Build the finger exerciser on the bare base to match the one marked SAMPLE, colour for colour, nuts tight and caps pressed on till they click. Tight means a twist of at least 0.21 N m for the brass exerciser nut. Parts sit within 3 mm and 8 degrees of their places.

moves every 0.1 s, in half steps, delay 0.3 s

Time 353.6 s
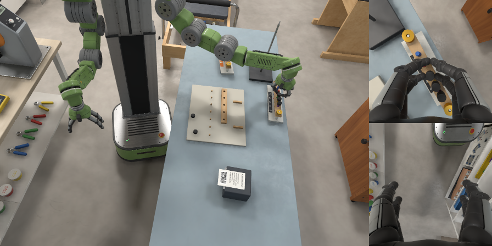C555 R397773434500600500598500518126t518426647i518574647m482574647r482426647e398733508 L646763491522594527578500437000t518506646i518493646m482482646r482516646e562708507

hold
Lt500500499i500501499m500504499r500496499
Lt500508501i500493501m500501500r500500499
Lt500515501i500486501m500498500r500504500
Lt500515501i500486501m500497500r500505500
Lt500509500m500497500
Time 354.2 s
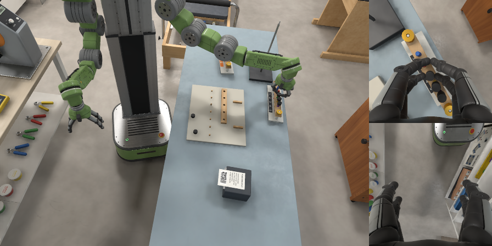C555 R397773434500600500598500518126t518426647i518574647m482574647r482426647e398733508 L646763491522594527577500437000t518508646i518492646m482482646r482517646e562708507

L497498501
hold
L497496501
L497490501t500499500i500501499
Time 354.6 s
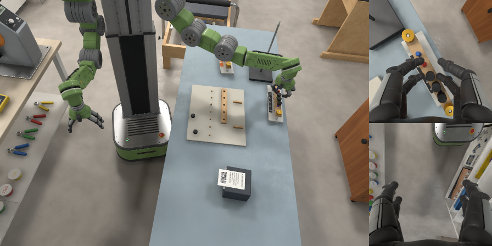C555 R397773434500600500598500518126t518426647i518574647m482574647r482426647e398733508 L646763491522594527577500437028t518522646i518478647m482479646r482521646e562708507

L497484501i500502499m500501500
L496480502r500499500
L495480504t500496499i500507498m500507498r500493498
L496486502t500497500i500502500m500503500r500497500
L496492502t500497499i500504499m500505499r500495499
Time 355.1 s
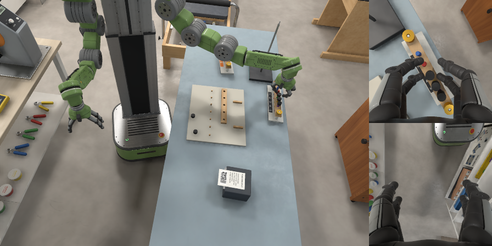C555 R397773434500600500598500518126t518426647i518574647m482574647r482426647e398733508 L646762491522594527577500437026t518521646i518479646m482479646r482521646e562708507

Lt500501500i500498501m500498501r500502501
Lt500499500i500502500m500502500r500498500
Lt500502501i500498501m500498501r500502501
Lt500497501i500503501m500504501r500497501
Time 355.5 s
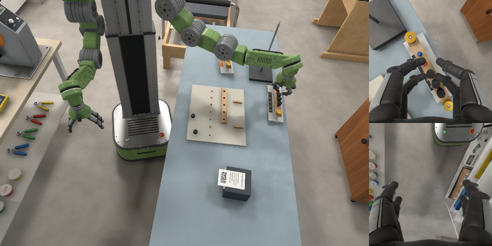C555 R397773434500600500598500518126t518426647i518574647m482574647r482426647e398733508 L645759491522594527577500437019t518518646i518483645m482484646r482517646e562707507

Lt500496501i500503501r500496501
Lt500495500i500504500m500505500
Lt500494500i500505500m500506500r500494500
Lt500494500i500505500m500506500r500494500
Lt500495500i500505500m500506500r500494500
Lt500495500i500505500m500506500r500494500
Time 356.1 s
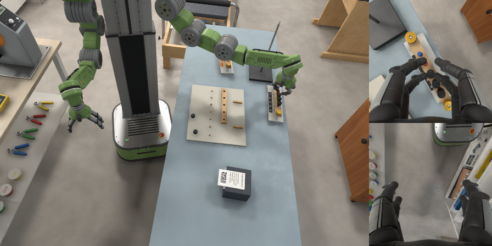C555 R397773434500600500598500518126t518426647i518574647m482574647r482426647e398733508 L645759491522594527577500437014t518515647i518485647m482486647r482514647e562707507

Lt500495500i500505500r500495500
Li500505500
L499504502t500496498i500506498m500508497r500492497
L499514502t500492496i500512495m500513494r500486494
